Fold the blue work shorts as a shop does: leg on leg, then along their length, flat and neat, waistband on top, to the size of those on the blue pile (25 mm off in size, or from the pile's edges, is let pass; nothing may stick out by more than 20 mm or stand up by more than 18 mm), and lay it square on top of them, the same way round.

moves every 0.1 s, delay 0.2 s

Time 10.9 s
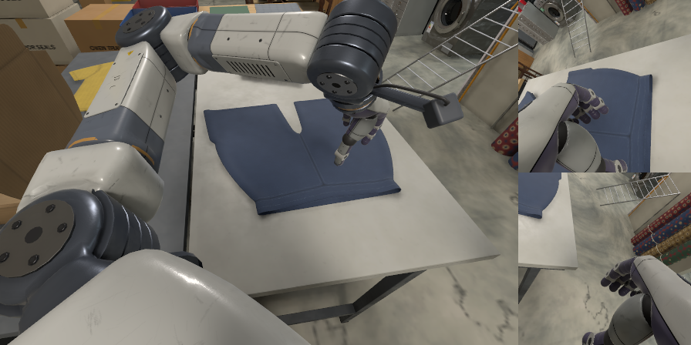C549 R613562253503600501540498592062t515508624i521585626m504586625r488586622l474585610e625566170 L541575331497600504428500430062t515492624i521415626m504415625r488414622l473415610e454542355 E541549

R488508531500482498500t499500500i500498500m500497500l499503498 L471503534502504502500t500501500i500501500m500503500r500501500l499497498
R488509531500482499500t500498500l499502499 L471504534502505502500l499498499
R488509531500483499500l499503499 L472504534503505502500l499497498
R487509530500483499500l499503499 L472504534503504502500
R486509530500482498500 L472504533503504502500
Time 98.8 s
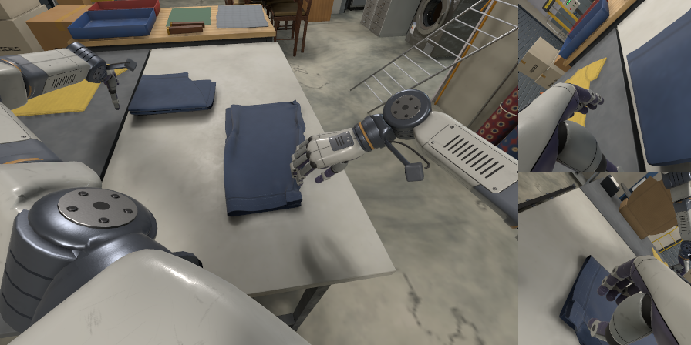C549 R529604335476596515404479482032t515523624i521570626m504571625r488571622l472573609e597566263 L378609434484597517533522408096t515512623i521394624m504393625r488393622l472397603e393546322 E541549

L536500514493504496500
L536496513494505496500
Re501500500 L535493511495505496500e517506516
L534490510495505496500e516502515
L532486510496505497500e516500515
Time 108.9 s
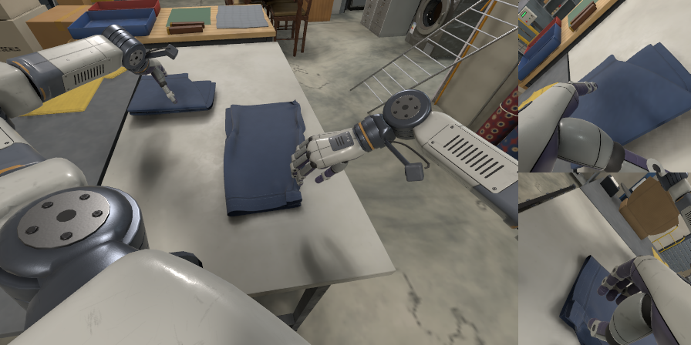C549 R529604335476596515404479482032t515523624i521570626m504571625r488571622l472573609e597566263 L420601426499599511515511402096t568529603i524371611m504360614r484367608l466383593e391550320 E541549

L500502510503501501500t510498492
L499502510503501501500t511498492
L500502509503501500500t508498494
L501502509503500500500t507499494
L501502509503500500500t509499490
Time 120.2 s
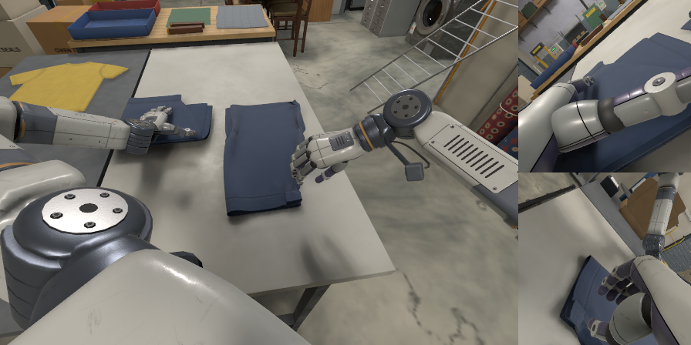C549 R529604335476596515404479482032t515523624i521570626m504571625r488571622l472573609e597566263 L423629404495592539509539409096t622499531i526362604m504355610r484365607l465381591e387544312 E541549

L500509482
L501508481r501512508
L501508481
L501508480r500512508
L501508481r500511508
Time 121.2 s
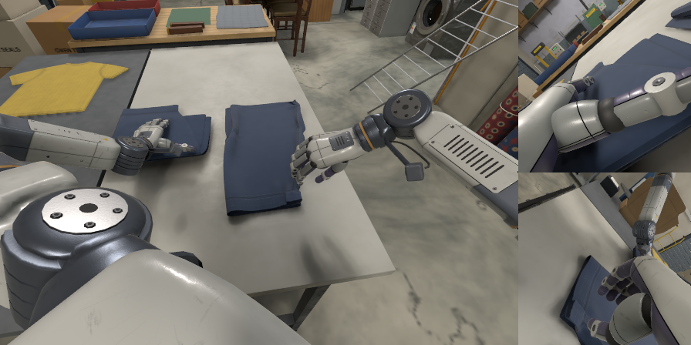C549 R529604335476596515404479482032t515523624i521570626m504571625r488571622l472573609e597566263 L424629387495592539509539409096t622499531i526362604m503356611r484366608l465381591e383540304 E541549

L501508481r502509506
L501508484r502508506
L500508488
L500507491
Lr501509506
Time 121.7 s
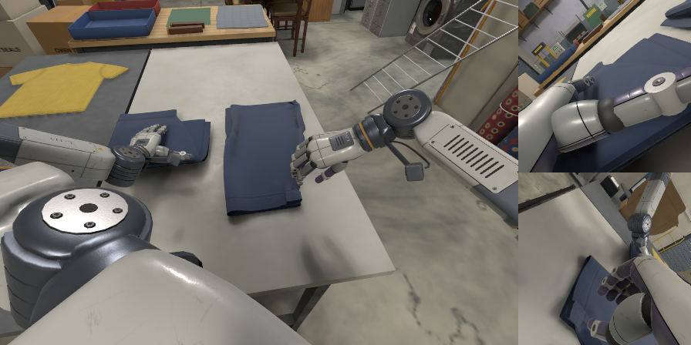C549 R529604335476596515404479482032t515523624i521570626m504571625r488571622l472573609e597566263 L425630380495592539509540409096t622499531i526362604m504356610r484365607l465381591e382538301 E541549

L500507496r500508506
Lr500509506
L500506498r500510507
L499501498r500511508
L499493499r500512508
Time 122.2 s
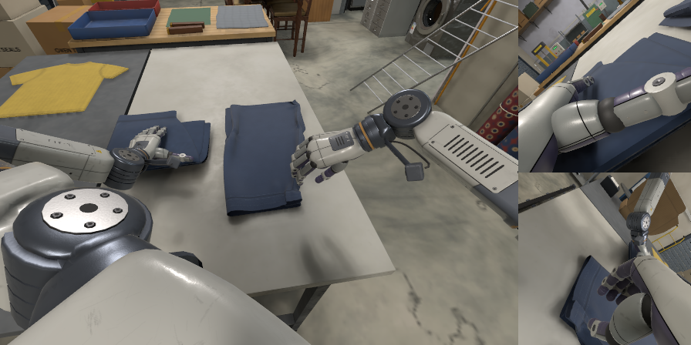C549 R529604335476596515404479482032t515523624i521570626m504571625r488571622l472573609e597566263 L425630378495592539509539409096t622499531i526362604m503355610r484364606l465381591e382538300 E541549

L499483501m499511508r501512508
L500475503497500499500m499509506r501508505
L501471507497505499500m499505503r500498499
L502472512497511500500m500502501r500492495
L504475517497514500500r500491494
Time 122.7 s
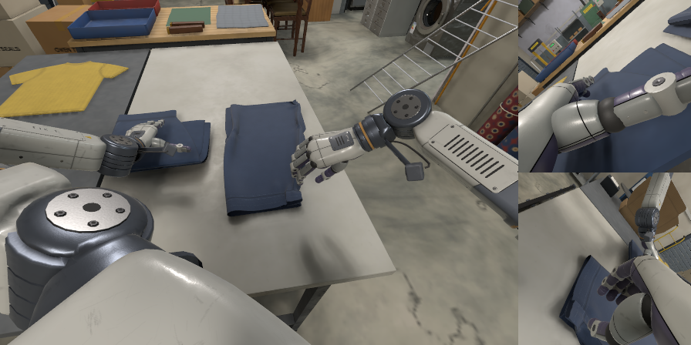C549 R529604335476596515404479482032t515523624i521570626m504571625r488571622l472573609e597566263 L425623379496593536510536407096t622499531i526362604m502367619r485376615l465381591e382533296 E541549

L506476520497514500500
L507476522498513500500
L508477523498511500500
L508478523498510500500
L508479522498510500500
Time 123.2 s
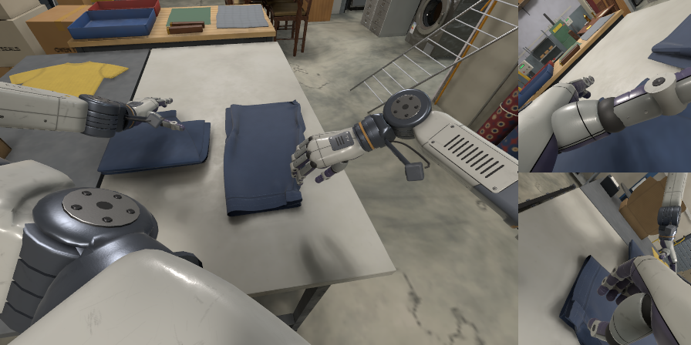C549 R529604335476596515404479482032t515523624i521570626m504571625r488571622l472573609e597566263 L428608389504595531486531406096t622499531i526362604m502369620r485367608l465381591e385522294 E541549

L507483519499508500500
L505488513499505500500
L502493507
hold
hold
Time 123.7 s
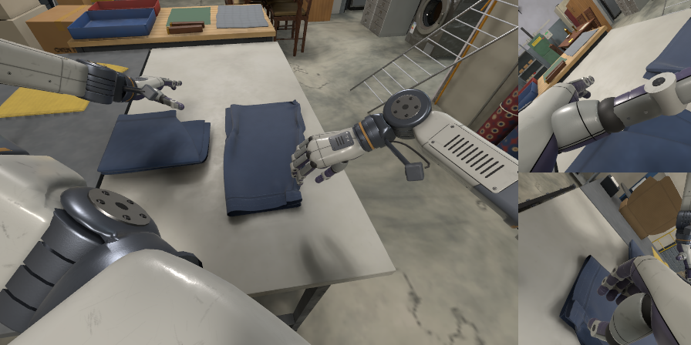C549 R529604335476596515404479482032t515523624i521570626m504571625r488571622l472573609e597566263 L432599398508596526473527408096t622499531i526362604m502369620r485367608l465381591e393512302 E541549

hold
hold
hold
Lt490511533i496527519m502525506r502518511l506511509
Lt469518561
Lt440517573r502514508
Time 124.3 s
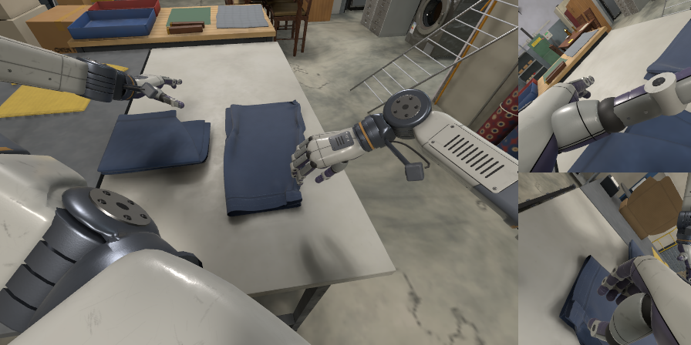C549 R529604335476596515404479482032t515523624i521570626m504571625r488571622l472573609e597566263 L432599398508596527473528408096t622499531i526362604m502369620r485367608l465381591e393512302 E541549

Lt415505558i499510505r501511504
Lt428496532i499506503r501509503l501502502
Lr501507502l501502502
Ll502503502
Lt492498501
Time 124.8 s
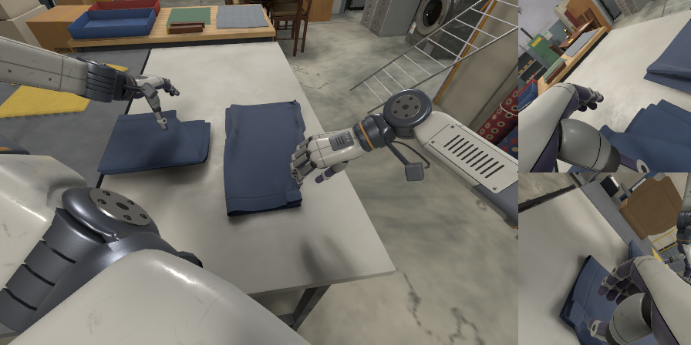C549 R529604335476596515404479482032t515523624i521570626m504571625r488571622l472573609e597566263 L432599398508596527473528408096t535517620i522392623m504393626r487390621l470393600e393512302 E541549

hold
L502500502500501501500t496488502i500512501m500512500r500512500l500509505
L506499504500503502500t498487502
L511499508500505504500t499486501i500512500m500511500r500511500
L516499512500507507500t500490499i500509499m500511499r500511500l501510503
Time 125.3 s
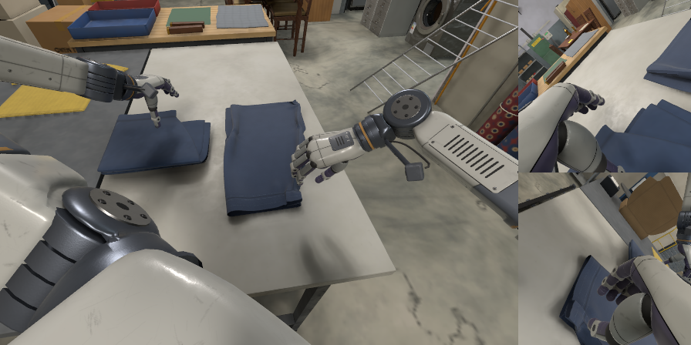C549 R529604335476596515404479482032t515523624i521570626m504571625r488571622l472573609e597566263 L432599398508596527473528408096t516512623i521396625m504394626r488393622l472396602e394512303 E541549

L518499514499508508500t500492500i500510500m500512500r500512500l501511503
L518498514499508508500t500490500i500512500m500512500r500511500l500511502
L519498513500509508500t500489500i500512500m500512500r500512500l500513500
L518499512500509508500i500512500m500512500r500512500l500511500
L518499513500508508500t500491500i500505500m500510500r500511500l500509500
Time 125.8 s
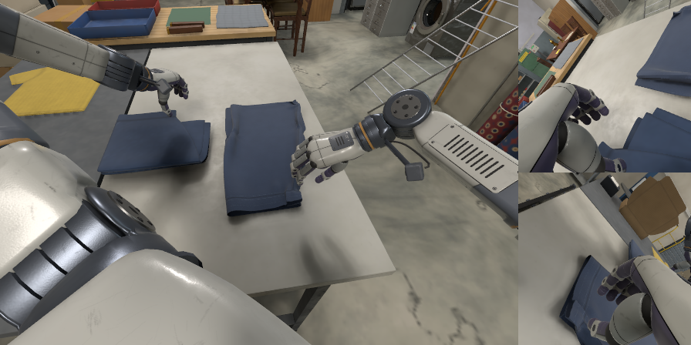C549 R529604335476596515404479482032t515523624i521570626m504571625r488571622l472573609e597566263 L440598404499597525458522412059t515491625i521418626m504417625r488416622l473415609e403506312 E541549

L518499513500508507500t500492500i500505500m500505500r500505500
L517499512500508507500t500498500m500501500r500503500
L516499511500509508500t501488497i500509498m500504499
L516499511500509508500t500495499i500503500m500502500
L516500511499508508500t501487497i500506499m500504499
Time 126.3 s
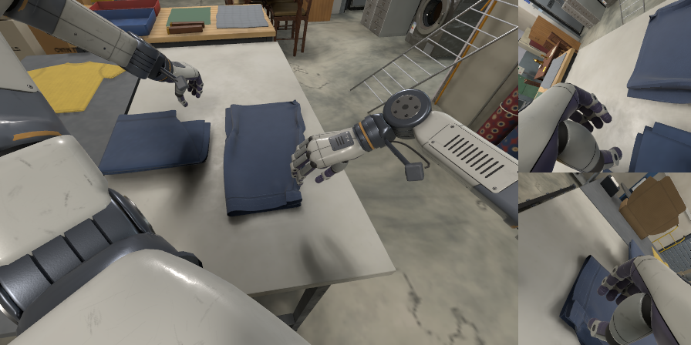C549 R529604335476596515404479482032t515523624i521570626m504571625r488571622l472573609e597566263 L449598411489596526442515420033t515478625i521430626m504429625r488429622l472428610e416502322 E541549

L515500511499508508500t499504501i500496501m500499500
L515500510500508508500
L514500509500509507500
L514501509500510505500
L515502510501510503500
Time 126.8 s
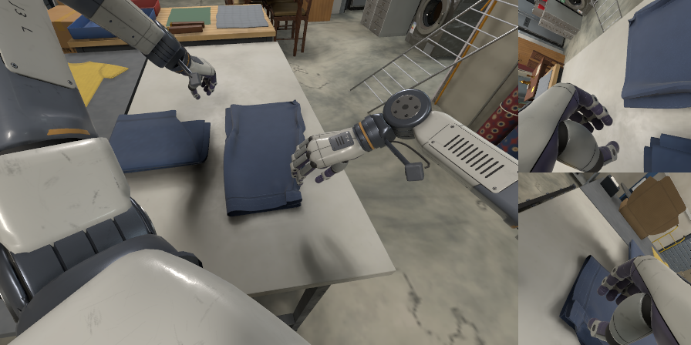C549 R529604335476596515404479482032t515523624i521570626m504571625r488571622l472573609e597566263 L456598416480594527430505429023t515471623i521434625m504432625r488430622l472428610e431499329 E541549

L515504511501511501500
L515506511501512500500
L514508510501512499500
L514510510501511499500
L514511510501511499500
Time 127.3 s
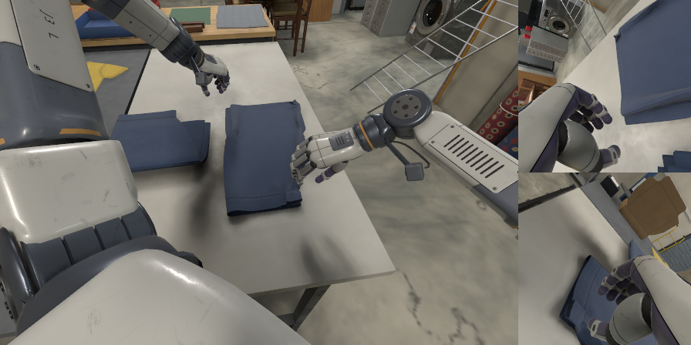C549 R529604335476596515404479482032t515523624i521570626m504571625r488571622l472573609e597566263 L465599423480592532416500446030t515476624i521431626m504431625r488430622l472428610e434504334 E541549

L513513509501512499500
L512514509502512499500
L512515508502511499500
L511516507501511499500
L509515506501510500500
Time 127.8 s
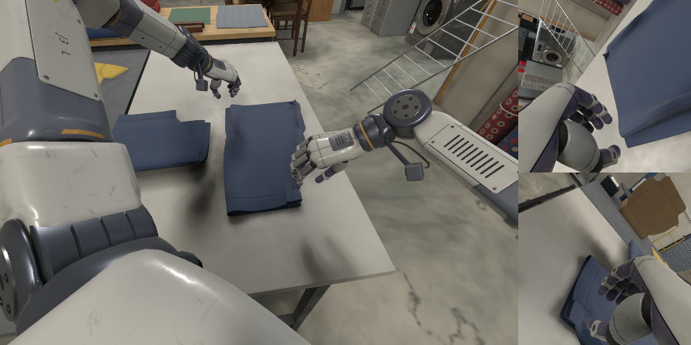C549 R529604335476596515404479482032t515523624i521570626m504571625r488571622l472573609e597566263 L473605428488592538406502465030t515476624i521431626m504431625r488430622l472428610e431515341 E541549

L507511505501508500500
L505507503501505499500
L502503501500502499500
hold
hold
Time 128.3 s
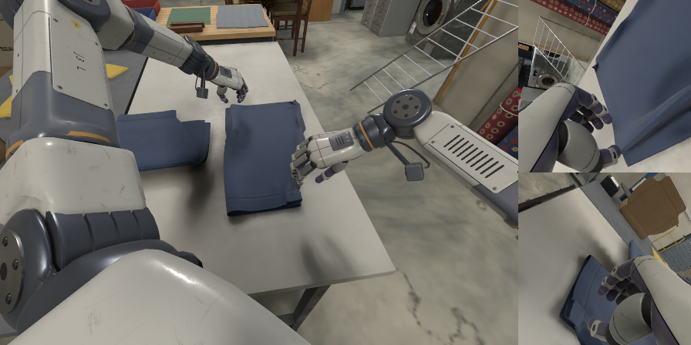C549 R529604335476596515404479482032t515523624i521570626m504571625r488571622l472573609e597566263 L477612431495591540402503480030t515476624i521431626m504431625r488430622l472428610e431525345 E541549

hold
L500503500t500504500i500496500m500496500r500496500l500496500
L500507500
L501511500499500500500
L502514500
L501515499499500500500
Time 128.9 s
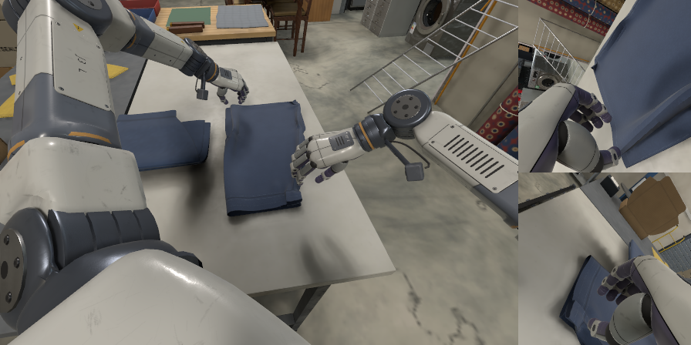C549 R529604335476596515404479482032t515523624i521570626m504571625r488571622l472573609e597566263 L477613431495591540402504481035t514478624i521428626m504428625r488427622l472425610e431526346 E541549

L501515500
L501515500499500500500
L502515500
L502512500
L500509500499500500500
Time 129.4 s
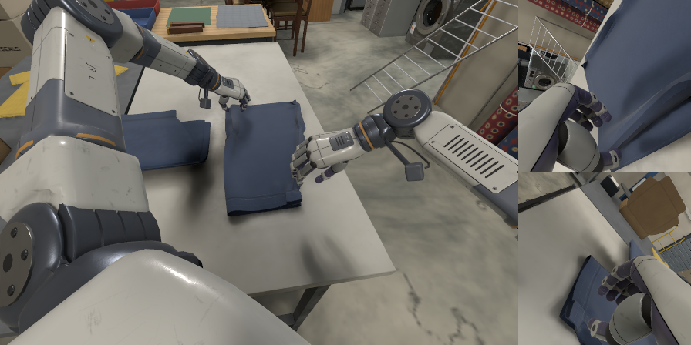C549 R529604335476596515404479482032t515523624i521570626m504571625r488571622l472573609e597566263 L478621431495592538402503481037t514479624i521427626m504427625r488426622l472424610e432531348 E541549

L500504500
hold
hold
hold
hold
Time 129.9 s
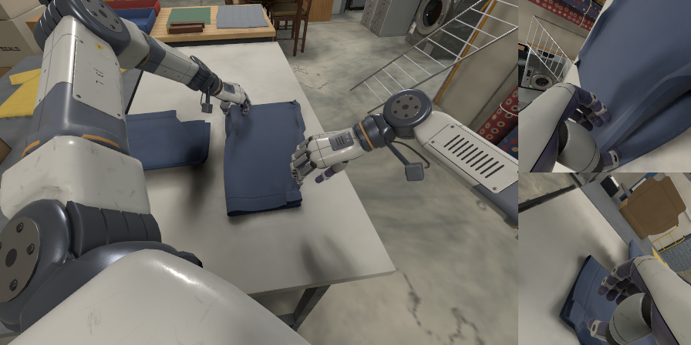C549 R529604335476596515404479482032t515523624i521570626m504571625r488571622l472573609e597566263 L479625431496593537402503481037t514479624i521427626m504427625r488426622l472424610e433534349 E541549

Lt501495500i500505500m500504500r500505500l500503500
hold
Lt500495500i500506500m500504500r500505500l500504500
Lt500496500i500506499m500504500r500505500l500504500
Lt500497500i500506499m500504500r500505500l500504500
Lt500497500i500505500m500504500r500505500l500505500
Lt500497500m500504500r500505500l500506500
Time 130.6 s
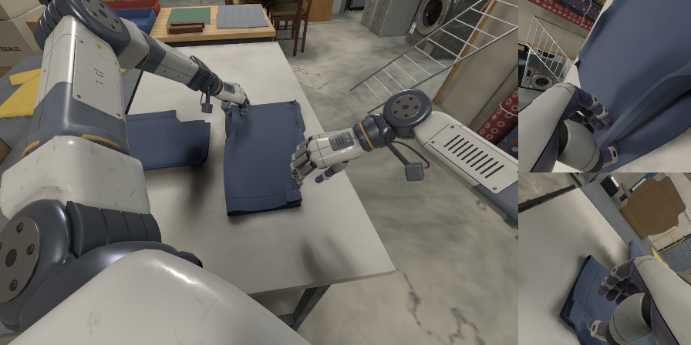C549 R529604335476596515404479482032t515523624i521570626m504571625r488571622l472573609e597566263 L479625431496593537402503481024t515473624i521435625m504433625r488433622l472429610e433534349 E541549

Lt500496500i500504500m500504500r500505500l500506500
Lt500496500i500505500m500504500r500506500l501506499
Lt500496500i500505500m500504500r500506500l501506500
Lt500496500i500505500m500504500r500506500l500506500
Lt500496500i500506500m500504500r500506500l500505500
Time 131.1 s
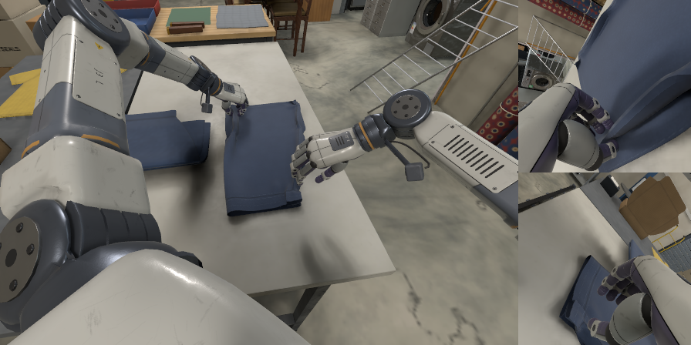C549 R529604335476596515404479482032t515523624i521570626m504571625r488571622l472573609e597566263 L479625431496593537402503481013t515468624i521441626m504439625r488442622l472438609e433534349 E541549

Lt500496500i500506500m500504500r500506500l500506500
Lt500496500i500507499m500504500r500506500l500506500
Lt500495500i500507498m500504500r500505499l500506500
Lt500494500i500507498m500504500l500505500
Lt500493499m500505500
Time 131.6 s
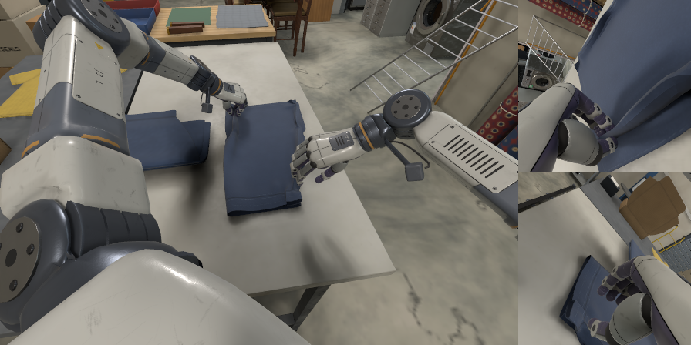C549 R529604335476596515404479482032t515523624i521570626m504571625r488571622l472573609e597566263 L479625431496593537402503481003t515464625i521447626m504445625r488451622l472447610e433534349 E541549

Lt500497499i500502499m500505500
Li499502499m500506500
Lt500492498i499505498m500501499
Lt500488497i499507498m500501499
Lt501483495i499510497m500501498
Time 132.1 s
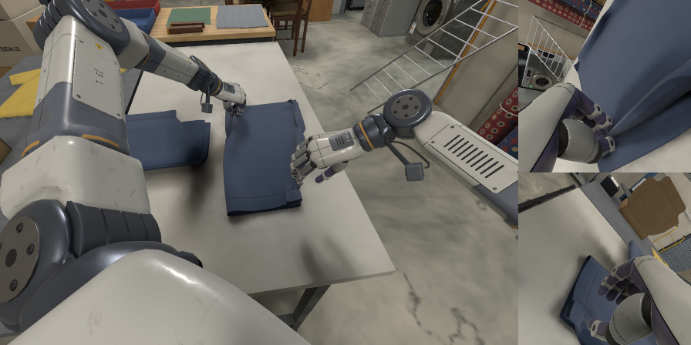C549 R529604335476596515404479482032t515523624i521570626m504571625r488571622l472573609e597566263 L479625431496593537402503481000t515464625i522447626m504450626r488453621l472451610e433534349 E541549

hold
Lt501483495m500503498
L500501500i499510496
hold
Lm500504498
hold
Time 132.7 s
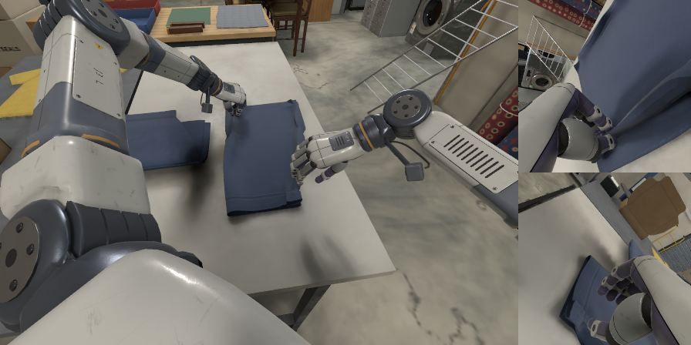C549 R529604335476596515404479482032t515523624i521570626m504571625r488571622l472573609e597566263 L479625431496593537402503481000t515462626i521448626m504449626r488453621l472451610e433534349 E541549

hold
L499499500m501504498
L498498500
L496497500500500499500
L495497499
L493498499
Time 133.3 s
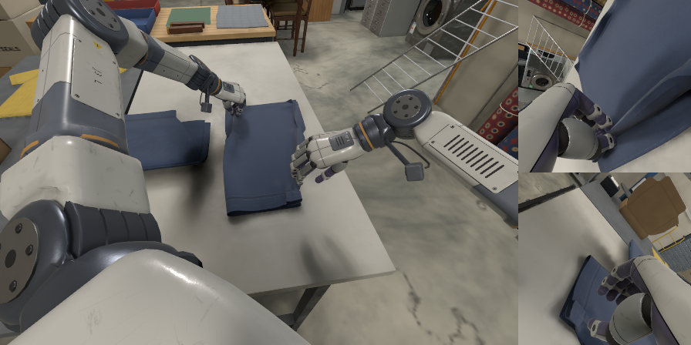C549 R529604335476596515404479482032t515523624i521570626m504571625r488571622l472573609e597566263 L478625431496593537402503481000t515461625i522446627m504448626r488453621l472451610e433533348 E541549

L493499499
L492500499
L492501499
L493501500
L496501500
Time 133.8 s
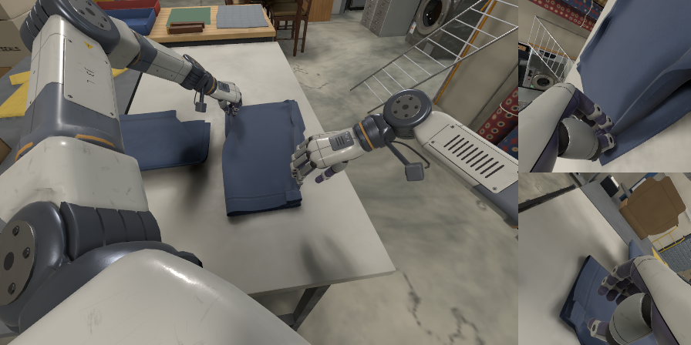C549 R529604335476596515404479482032t515523624i521570626m504571625r488571622l472573609e597566263 L474624430496593537402504481000t515461625i522446627m504448626r488453621l472451610e430533347 E541549

L498501500
hold
hold
hold
L500500500501500497500
L499501500501500494500
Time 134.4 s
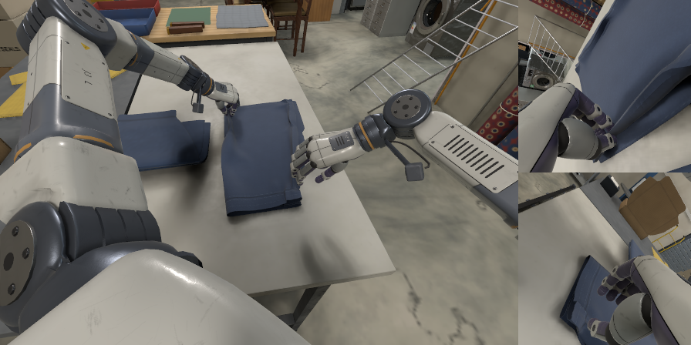C549 R529604335476596515404479482032t515523624i521570626m504571625r488571622l472573609e597566263 L473624430496593537402504481000t515461625i522446627m504448626r488453621l472451610e428534347 E541549

L497502499502501490500
L497502499502501488500
L497502499502500487500
L497501500503500487500
L498501500503500489500
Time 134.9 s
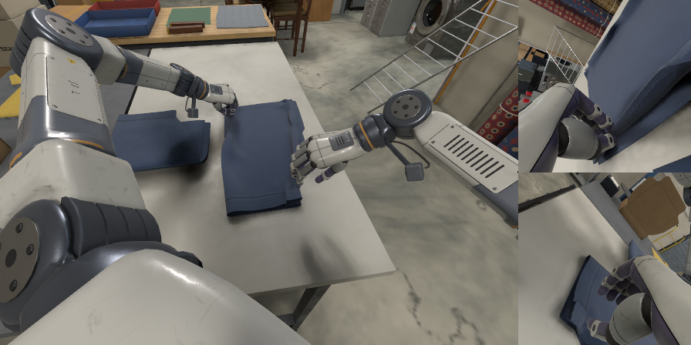C549 R529604335476596515404479482032t515523624i521570626m504571625r488571622l472573609e597566263 L473625430511591540404519482000t515461625i522446627m504448626r488453621l472451610e421540345 E541549

L498501500502500492500e495509498
L499501500501500495500
hold
hold
hold
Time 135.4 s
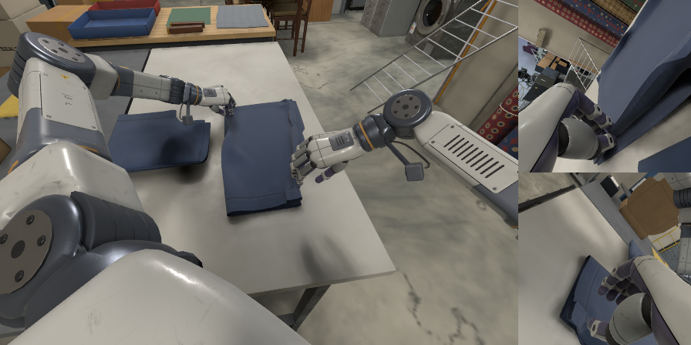C549 R529604335476596515404479482032t515523624i521570626m504571625r488571622l472573609e597566263 L472625430524587543408535483000t515461625i522446626m504448626r488453621l472451610e416547343 E541549

hold
Lt501489496i499508498m500501499r499497501l500497500
Lt500500498i500498500m500493500r500493500l499489501
Lt500510499i499494499m500489500r500482501l500483500
Lt500512499i499486499m500489499r500486500l500481500
Lt500512500m500490500r500492499l501489499
Lt500506500r500494500
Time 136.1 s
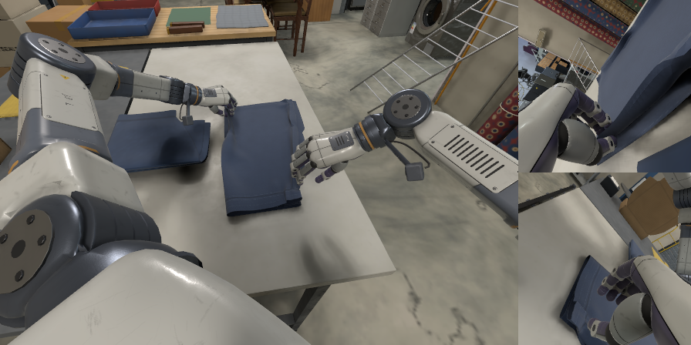C549 R529604335476596515404479482032t515523624i521570626m504571625r488571622l472573609e597566263 L472625430524587543408534483009t515466624i521444626m504440626r488441622l472438610e416547343 E541549

Lt500502500m500497500r500495500
hold
hold
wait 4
L498500499499500503500
L496501499498500507500e505488501
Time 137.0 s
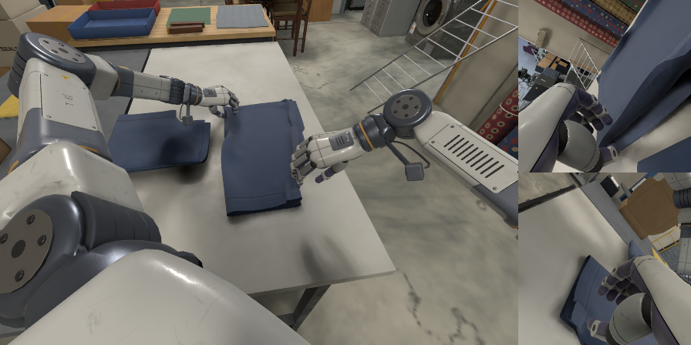C549 R529604335476596515404479482032t515523624i521570626m504571625r488571622l472573609e597566263 L472625430524587543408534483026t515474624i521432625m504432625r487432621l472430609e416547343 E541549

L494500499498500511500e509483504
L492500499497500514500
L490500499497499514500
L490499498497499513500
L489499498498500512500
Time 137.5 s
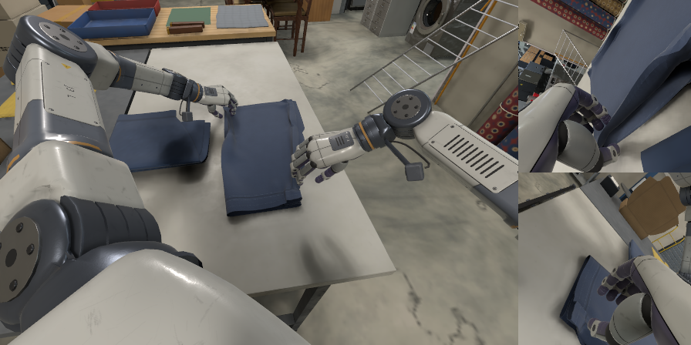C549 R529604335476596515404479482032t515523624i521570626m504571625r488571622l472573609e597566263 L469625429511591540404520482026t515474624i521432625m504432625r487432621l472430609e419541344 E541549

L489497499498500510500
L492495499498500507500
L497491499499500505500
L500489499
L502487500
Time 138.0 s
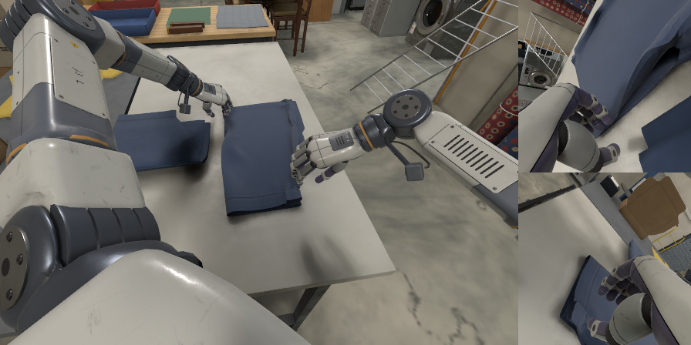C549 R529604335476596515404479482032t515523624i521570626m504571625r488571622l472573609e597566263 L463624428493593537402500481026t515474624i521432626m504432625r487432621l472430609e425531345 E541549

L502487500
L503487500500500499500
L504486500
L504487500
L504487500
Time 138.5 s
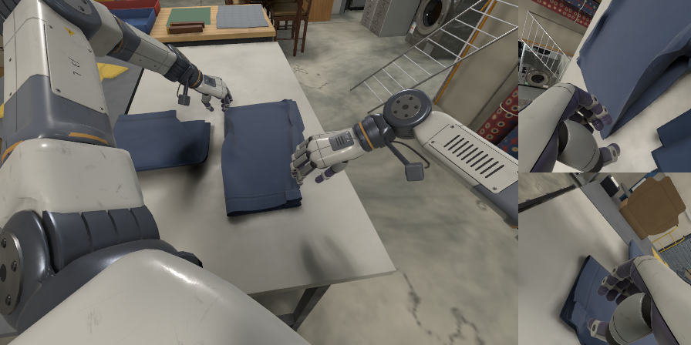C549 R529604335476596515404479482032t515523624i521570626m504571625r488571622l472573609e597566263 L464618428491593536402498481026t515474624i521432626m504432625r487432621l472430609e427526344 E541549

L504488500500500499500
L503490500
L502493500
L501496500
hold
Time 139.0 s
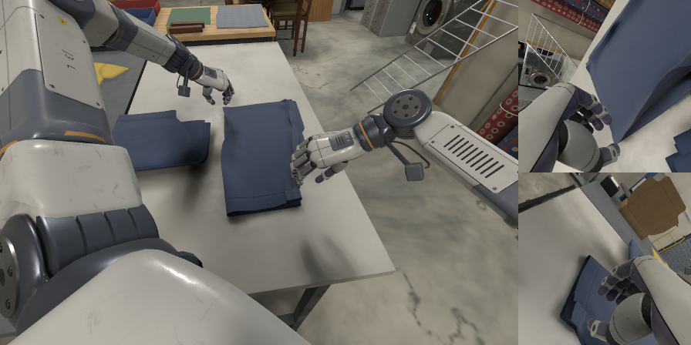C549 R529604335476596515404479482032t515523624i521570626m504571625r488571622l472573609e597566263 L466611428493593536402500481026t515474624i521432626m504432625r487432621l472430609e427522342 E541549

L500500500
hold
L501500500
L503501499
L507502497499500500500
L511503494497500499500
L514503492497500499500
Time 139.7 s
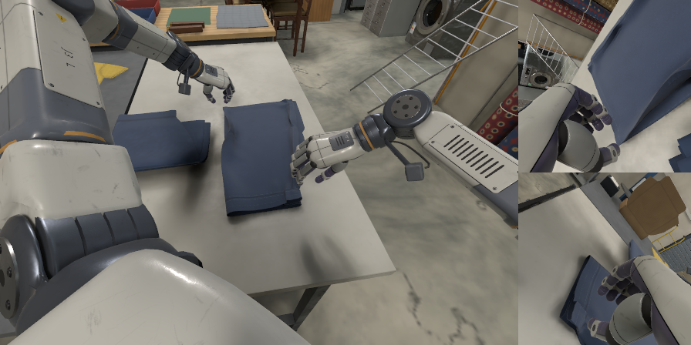C549 R529604335476596515404479482032t515523624i521570626m504571625r488571622l472573609e597566263 L467610428493593536402500481026t515474624i521432626m504432625r487432621l472430609e428521342 E541549

L515504492497500499500
L516504493496500499500
L515506492496500500500
L515506492496501500500
L515506492496501499500
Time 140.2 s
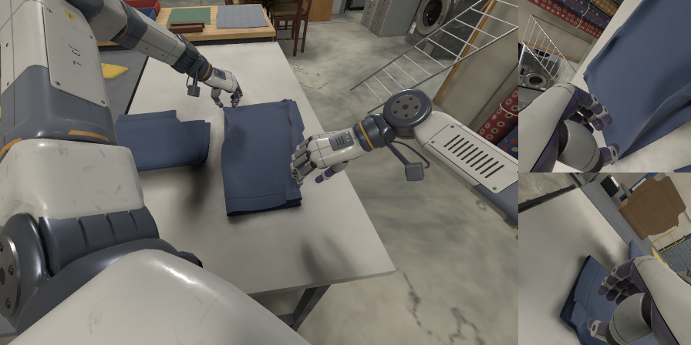C549 R529604335476596515404479482032t515523624i521570626m504571625r488571622l472573609e597566263 L474612424494595531402500481026t515474624i521432626m504432625r487432621l472430609e432520343 E541549

L514507493495500499500
L513509492
L512510492499500499500
L512511492
L510512492
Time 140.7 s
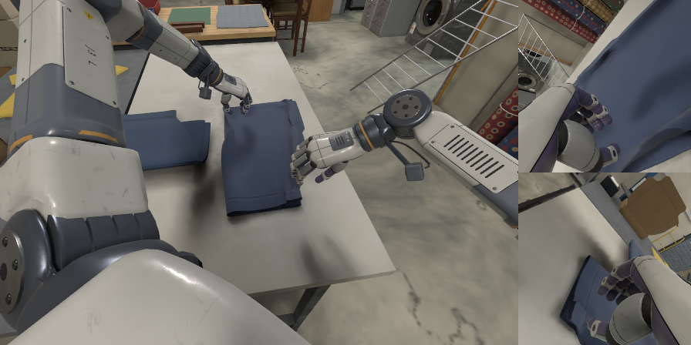C549 R529604335476596515404479482032t515523624i521570626m504571625r488571622l472573609e597566263 L482616419495597524402500481026t515474624i521432626m504432625r487432621l472430609e437520345 E541549

L509513494
L505514494
L497511495
L487506496
L482502497
